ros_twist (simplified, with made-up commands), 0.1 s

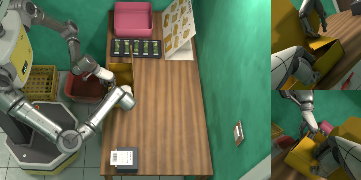R 619 -38 902, 0 12 -99, -10 99 11, 24, tips 15 30 134, 25 69 135, 7 71 135, -11 72 131. L 527 69 845, 9 -1 -100, -99 14 -9, 0, tips 17 -41 133, 27 -57 135, 7 -53 134, -11 -51 130. Base. Camera 668 -899 2418, 1 52 -85, 100 4 4

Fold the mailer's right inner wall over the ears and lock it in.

right_twist: {linear: {x: 0.005, y: 0.010, z: -0.003}, angular: {x: -0.20, y: -0.02, z: 0.00}}
right_gripper: {position: 0.027}
right_thumb: {thumb_x: 0.000, thumb_y: 0.000, thumb_z: 0.000}
right_index: {index_x: 0.000, index_y: 0.000, index_z: 0.000}
right_middle: {middle_x: 0.000, middle_y: 0.000, middle_z: 0.000}
right_ring: {ring_x: 0.000, ring_y: 0.000, ring_z: 0.000}
left_twist: {linear: {x: 0.002, y: 0.004, z: -0.001}, angular: {x: 0.00, y: 0.00, z: 0.00}}
left_gripper: {position: 0.001}
left_thumb: {thumb_x: 0.000, thumb_y: 0.000, thumb_z: 0.000}
left_index: {index_x: 0.004, index_y: -0.015, index_z: 0.009}
left_middle: {middle_x: 0.000, middle_y: 0.000, middle_z: 0.000}
left_ring: {ring_x: 0.000, ring_y: 0.000, ring_z: 0.000}
cmd_vel: {linear: {x: 0.000, y: 0.000}, angular: {z: 0.00}}
